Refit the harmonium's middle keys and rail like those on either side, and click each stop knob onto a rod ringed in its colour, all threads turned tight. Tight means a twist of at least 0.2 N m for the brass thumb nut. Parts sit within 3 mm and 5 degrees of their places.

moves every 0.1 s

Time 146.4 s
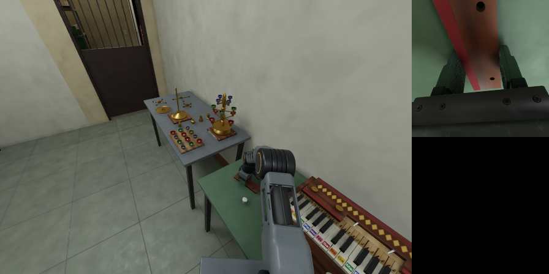C538 R560697391500600500428500430049e553588330

R500500500500500500490
R500500500500500500490
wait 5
R500487500
R501472499500498500500
R508458492500492500500
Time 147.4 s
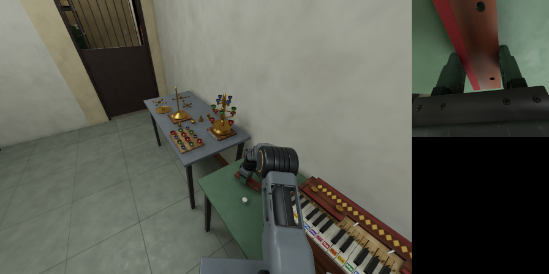C538 R560690390500600500430500429049e553584328

R516452483499486500500
R523450476499480500500
R526449471499475500500
R528451469499473500500
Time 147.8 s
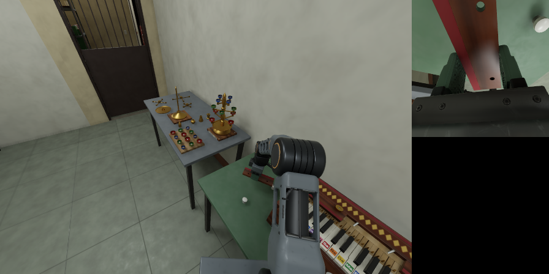C538 R570669380500600500455500411049e556568316

R530450468499472500500
R530453468499472500500
R532457466499470499500
R537469461499466499500
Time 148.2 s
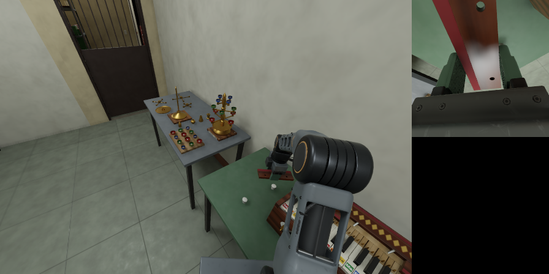C538 R583650366500600500496500400049e559554301

R541481457499461500500
R543491455499460500500
R543496455499459500500
R542499455499460499500
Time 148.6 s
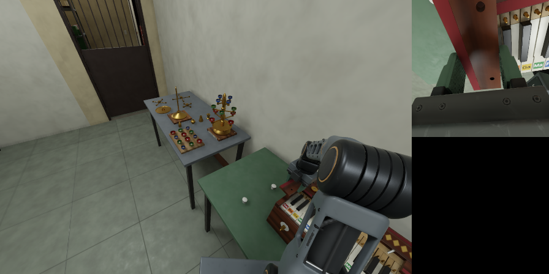C538 R601646348499600500552500415049e563549289

R543500456499460499500
R542500456499461500500
R542501456499461500500
R542501456499460499500
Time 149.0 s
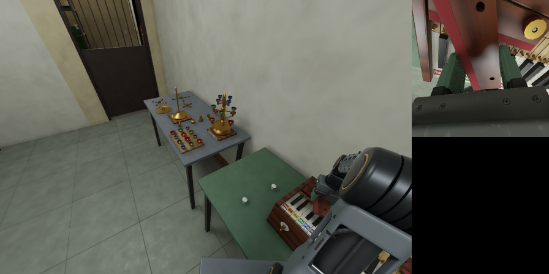C538 R618646329499600500590501456049e567547282

R542500456499460499500
R542500456499461500500
R542501456499461500500
R542501456499461500500
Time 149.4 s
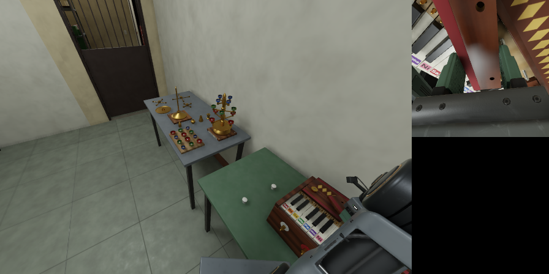C538 R636646311500600500599500512049e574548276

R541501457499462499500
R533504466500469499500
R524507476500478500500
R513506488499488500500
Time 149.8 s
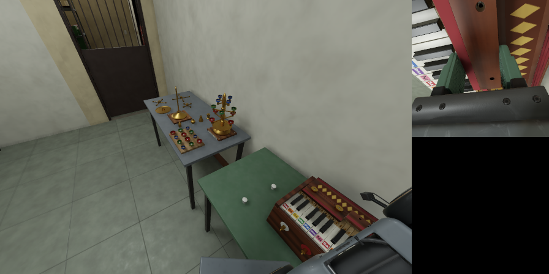C538 R647648299500600500588500548049e581551272

R505502496
hold
hold
hold
R500502500
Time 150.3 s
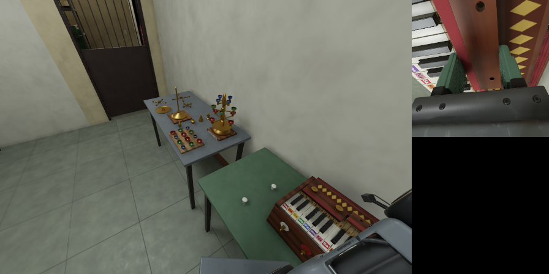C538 R648648298500600499586500551049e582551272

R499503500500500501500
R499505500
R500505500
R500505500
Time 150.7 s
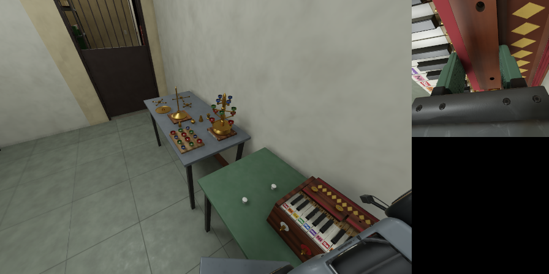C538 R648650298499600499586501551049e583552273

R500505500
R500506500
R500506500
R500505500
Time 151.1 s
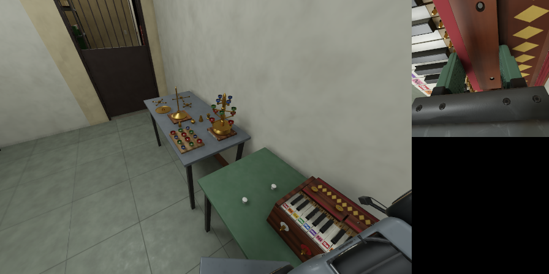C538 R648653298499600499586501551049e584553273

R500505500
R500505500
R500505500
hold
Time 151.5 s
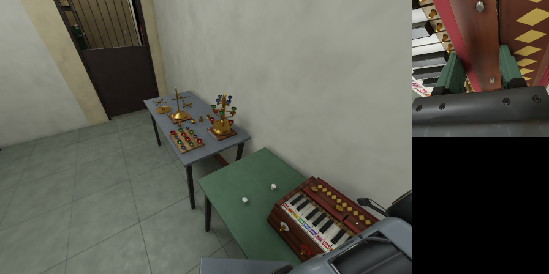C538 R648655298499600499586501551049e585554274

hold
R500500500500500500510
R501499500500500500507
hold
hold
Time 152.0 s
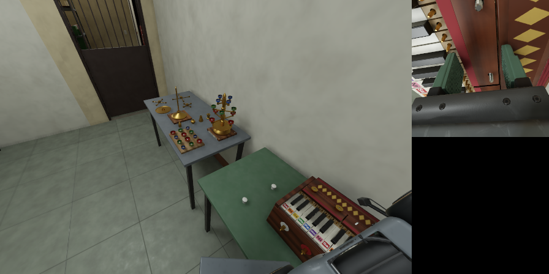C538 R649654298499600500586501551056e585553273

hold
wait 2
R500491500
R500482500
R500478500
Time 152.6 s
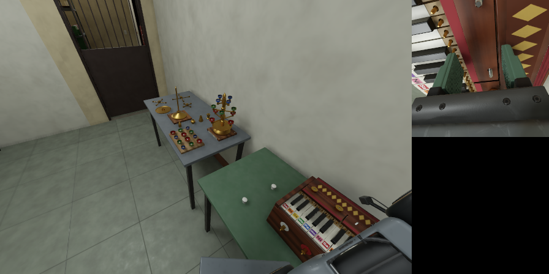C538 R649651298499600500586501551056e583552273

R500481500
R500488500
hold
hold
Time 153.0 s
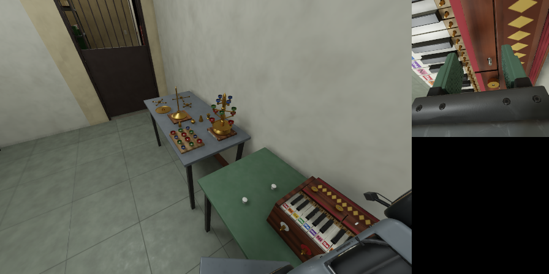C538 R649645298499600500586501551056e581551272

hold
B496500495
B485500482
B469501463
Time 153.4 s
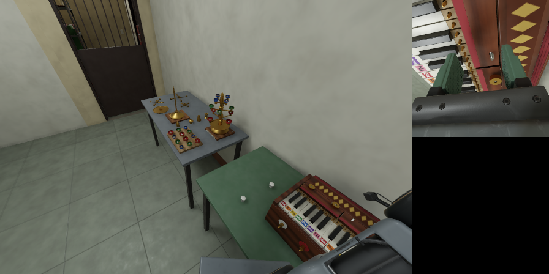C538 R648646298499600499586501551056e581551273

R501499497 B455502446
R501499496 B449503438
B450503439
B456502448
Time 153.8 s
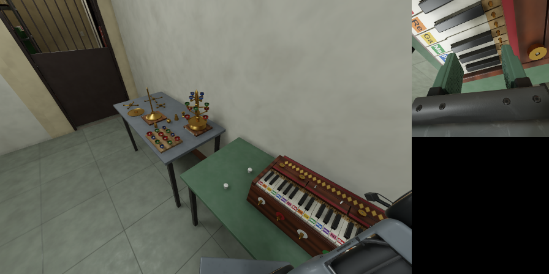C538 R649646298499600500586501551056e581551272

B470501466
R499500503 B485501485
hold
hold
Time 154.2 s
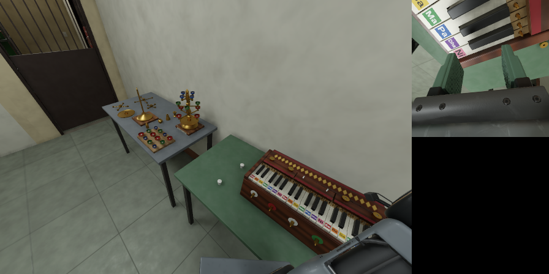C538 R649645298499600500586501551056e581551272

R500500501
R500500500
hold
hold
R498502485500498500497
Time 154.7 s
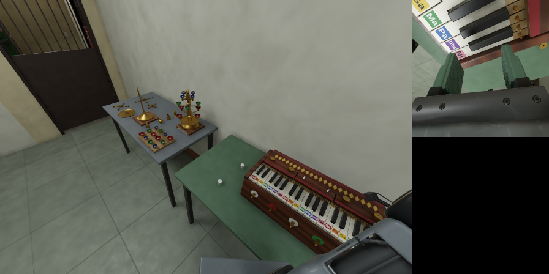C538 R649645298499600500586501551056e581551272

R496505468500496500500
R493506451500495500500
R492508442500494500500
R492512439500494500500
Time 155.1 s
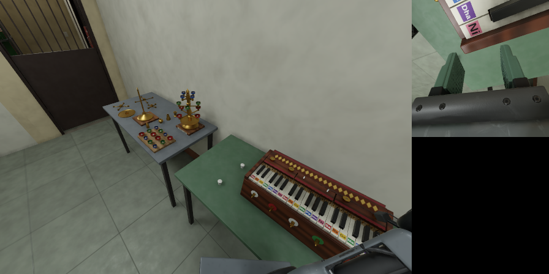C538 R646648280499600500582500557053e579548265

R492518440500494500500
R493529447499494500500
R494541453499495500500
R494548456499495500500
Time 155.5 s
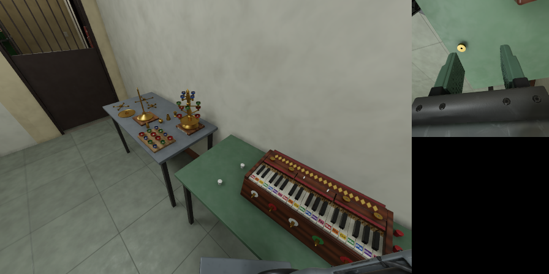C538 R644660257500600500577500564053e583550257

R495548457500495500500
R494548457500495500500
R495546460499496500500
R496539467499496499500
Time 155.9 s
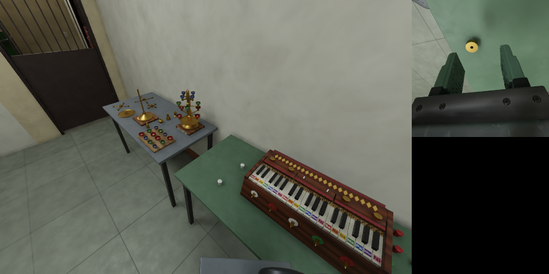C538 R641677242499600501573500568053e594559248

R497530475
R498516487500499500500
R500506496
hold
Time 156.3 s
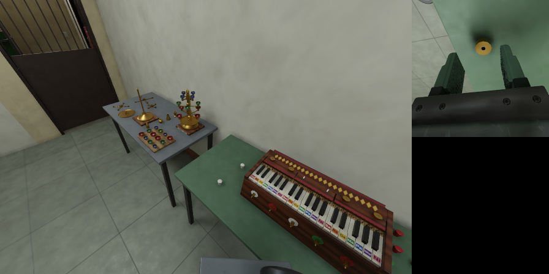C538 R640687233500600501571500570053e599564243

R500500500
R500501500500500500486
R502510500
R504520500
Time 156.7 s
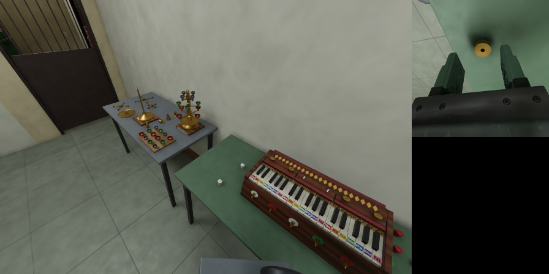C538 R641689233500600500571500570053e600565243

R503522501
R502518501499500499500
R500511500
R500506500
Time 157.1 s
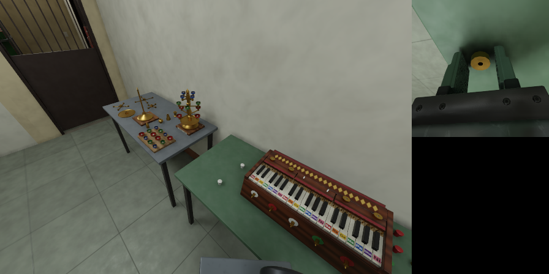C538 R641697233500600500571500570039e604570242

hold
hold
R500500500500500500461
hold
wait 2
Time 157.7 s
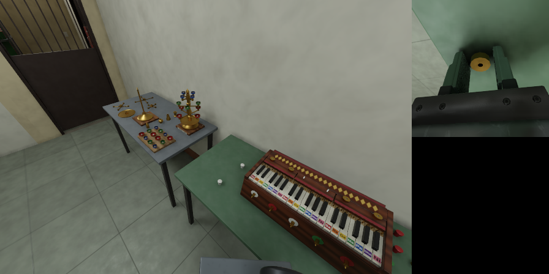C538 R641697233500600500571500570031e604571242

hold
hold
hold
hold
R500487500
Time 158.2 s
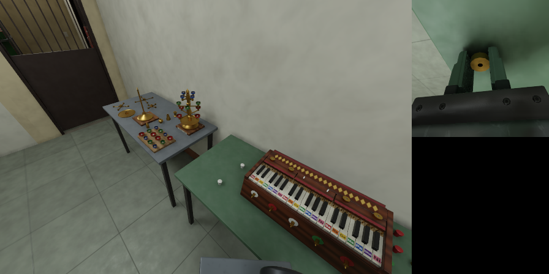C538 R641697233500600500571500570025e604571242

R499472502500499500500
R497459513500497500500
R496453525500494500500
R495452535500491501500
